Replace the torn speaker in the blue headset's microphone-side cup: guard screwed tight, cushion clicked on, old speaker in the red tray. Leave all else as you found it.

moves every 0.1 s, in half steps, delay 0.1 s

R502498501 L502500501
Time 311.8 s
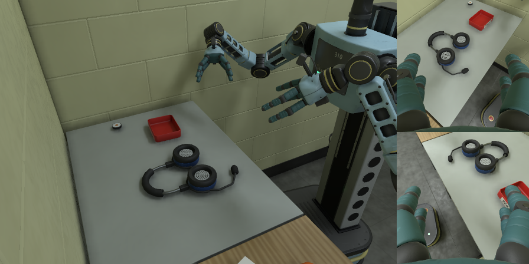C535 R515624530498556417400503505112t519434631i519566631m481566631r481434631e574640593 L554601431427558536546504588112t519566631i519434631m481434631r481566631e633630385

R502494501 L502496499
R502484499e500486500 L502484499e500486500
R502470499e499470498 L502468499e500470500
R502452499e499454498 L502452501e500454500
R502440501e496444499 L502440501e497442497
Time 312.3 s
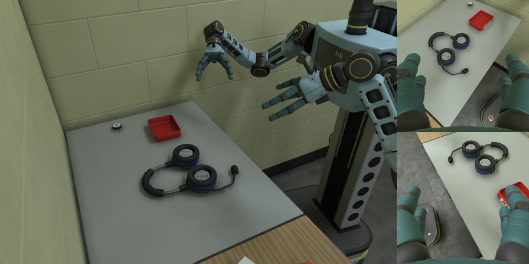C535 R515622530498556417400503505112t519434631i519566631m481566631r481434631e574638593 L554599430427559536546504588112t519566631i519434631m481434631r481566631e632628385

R502434501e494440500 L502434501e494436495
R502438501e496442501 L502438499e495440497
R502442499e498444501 L502444499e498446499
R502446499e500448500 L502446501e500448500
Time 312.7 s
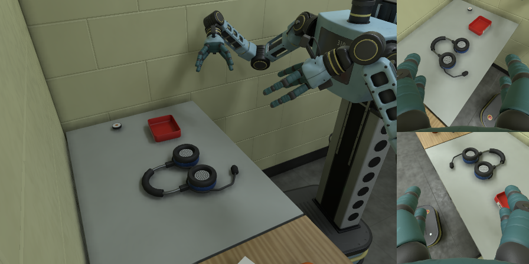C535 R515610530498556417400503505112t519434631i519566631m481566631r481434631e573627594 L554588430427559536547504588112t519566631i519434631m481434631r481566631e632615384

R502446499e498446499 L502444501e500446500
R502444501e499446498 L502444501e500446500
R502446501e500446500 L502446499e501448502
R502446501e500446500 L502446499e500448500
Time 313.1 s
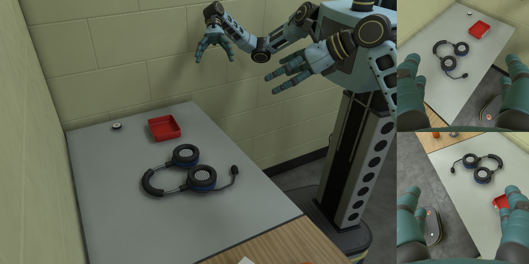C535 R515601530498556417400503505112t519434631i519566631m481566631r481434631e573617593 L554578431427559536546504588112t519566631i519434631m481434631r481566631e632606384

R502448501e500448500 L502448501e500448500
R502454499e502452499 L502454501e505454503
R502468499e506462498 L504468501e508468506
hold
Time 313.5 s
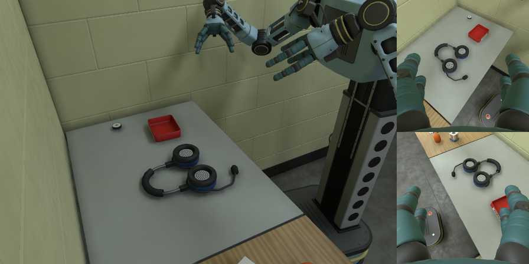C535 R515593530498556417400503505112t519434631i519566631m481566631r481434631e573609593 L554570431427559536546504588112t519566631i519434631m481434631r481566631e632598384

hold
hold
hold
B502500501
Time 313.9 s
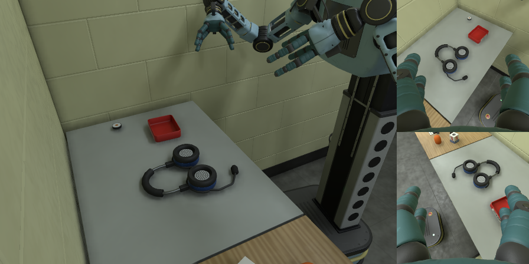C535 R515592530498556417400503505112t519434631i519566631m481566631r481434631e574608593 L554569431427559536546504588112t519566631i519434631m481434631r481566631e633598385

R502498501 B508499505
L500500500 B518499512
B529498519
B539497524
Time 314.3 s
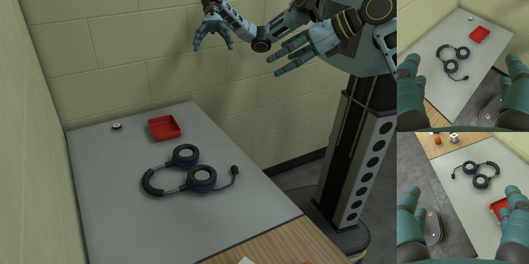C535 R511591526499556417400503502112t519434631i519566631m481566631r481434631e564608590 L552569428426558534544504589112t519566631i519434631m481434631r481566631e630598383

B546497528
B552497532
B556497535
B558497537
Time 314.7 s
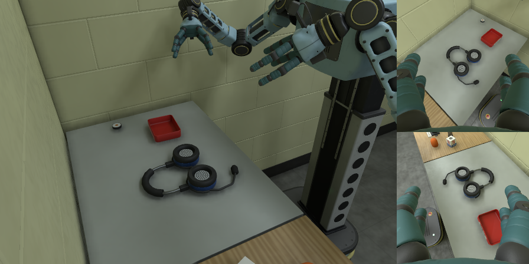C535 R489592510507556417400503494112t519434631i519566631m481566631r481434631e536608578 L538569416424559528537504593112t519566631i519434631m481434631r481566631e620598378

B557497536
B555497534
B551497532
B545498528
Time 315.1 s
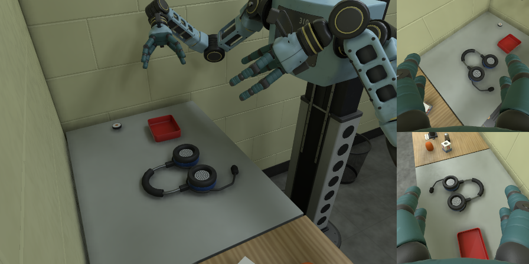C535 R468592491514556418401503485112t519434631i519566631m481566631r481434631e513608565 L526569401422559521528504596112t519566631i519434631m481434631r481566631e613598372

B537498523
B527498518
B517498512
hold
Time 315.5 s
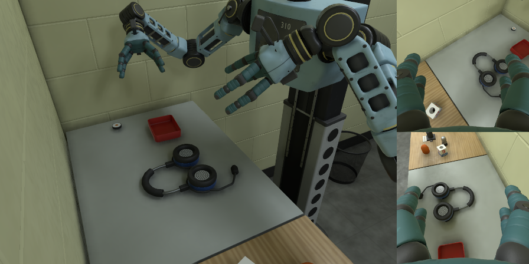C535 R454592475520556420403503478112t519434631i519566631m481566631r481434631e494608552 L518569389420559515521503598112t519566631i519434631m481434631r481566631e606598367

hold
hold
hold
hold
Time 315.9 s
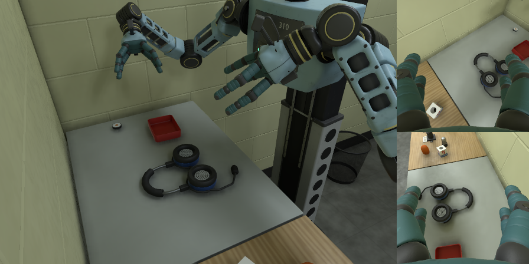C535 R453592474521556420403503477112t519434631i519566631m481566631r481434631e492608551 L518569389420558514520504598112t519566631i519434631m481434631r481566631e606598367

hold
hold
hold
hold
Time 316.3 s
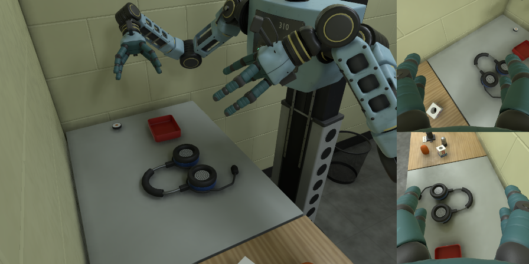C535 R452592473521556420403503477112t519434631i519566631m481566631r481434631e492608551 L517569389420559514520504598112t519566631i519434631m481434631r481566631e606598366

R505510496503502495500t500512500i500488500m500488500r500512500 L489506497502498499500t500495500i500505500m500505500r500495500
R509524487505506490500 L471516492504496499500
R516548476509512481500t500511500i500489500m500489500r500511500 L441532484510494499500t500495500i500505500m500505500r500495500
R523568466511518474500t500510499i500490499m500490499r500510499 L417546481512492498500t500497501i500505502m500505502r500495502
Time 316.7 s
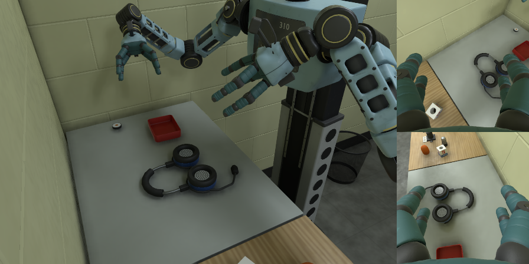C535 R453594472521557420402507479095t519445631i519556632m481556632r481444632e493609550 L515571388420559514519502598107t519562631i519438631m481438631r481562631e604598366

R530580460514520469500t500511500i500490500m500490500r500510500 L406562484516488497500t500484503i500524504m500524504r500476504
R531586457517522466500t500511500i500489500m500489500r500511500 L406574492516486497500t500493501i500510502m500510502r500490502e451530519
R531588457517522466500t500512500i500489500m500489500r500511500 L420588513514486490500t500484501i500525501m500525501r500475501e452534522
R531590457517524466500t500511500i500489500m500489500r500511500 L441598532511486480500t500508498i500489497m500489497r500511497e455532524
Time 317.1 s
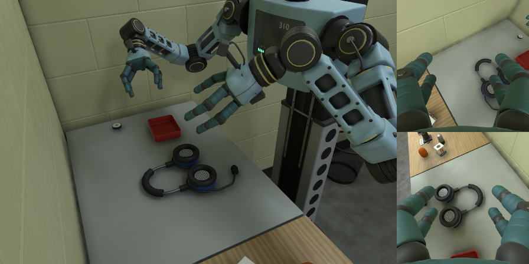C535 R458608465523559423404526492071t519457631i519545631m481545631r481455631e497614549 L499582385421559515513493599082t519551633i519453634m481453634r481547634e597602369

R531590457517524466500t500512500i500489500m500489500r500511500 L466604554510486470500
R531588457517524466500t500512500i500489500m500489500r500511500 L487604569510484464500
R531588455518524468500t500512500i500488500m500488500r500512500 L504602578507484460500
R532588455519526467500t500506500i500488500m500488500r500512500 L516598581506484458500
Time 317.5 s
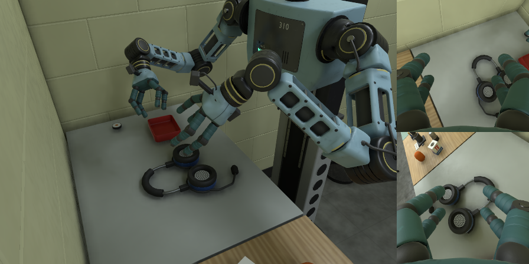C535 R462621459525561425410543506047t519470631i519534632m481534632r481466632e501617547 L493597392429569513504486599097t519557632i519444632m481444632r481555632e592604371

R532588453519526467500t500504500i500494500m500494500r500506500 L525594584505484459500e461526530
R531584451519526467500i500498499m500498499r500502499 L531592585505484459500e458530535
R529580450518526470500t500507498i500492497m500492497r500508497 L534590586505482459500e459528537
R527574450518526470500t500501500i500498500m500498500r500502500 L531590585505482459500e457510523
